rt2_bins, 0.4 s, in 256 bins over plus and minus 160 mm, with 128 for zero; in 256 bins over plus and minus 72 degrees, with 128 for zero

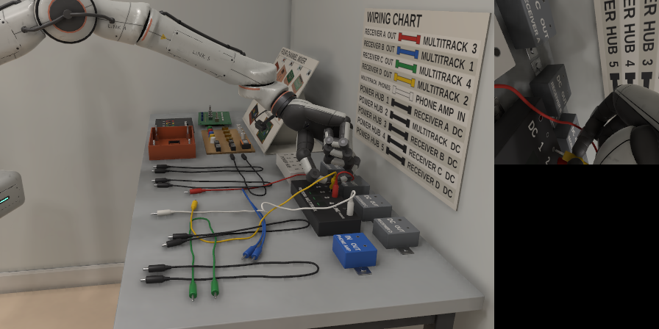R 829 315 59, 27 -65 -71, 93 37 2, 0, tips 25 53 155, 26 79 157, 9 64 88, -15 61 79, -31 60 72. Base. Camera 839 -590 422, -20 92 -34, 98 21 0

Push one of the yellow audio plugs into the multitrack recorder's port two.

0 128 127 126 128 128 128 255 128 130 127 128 127 128 128 128 128 128 128 128 128 128 128 128 128 128
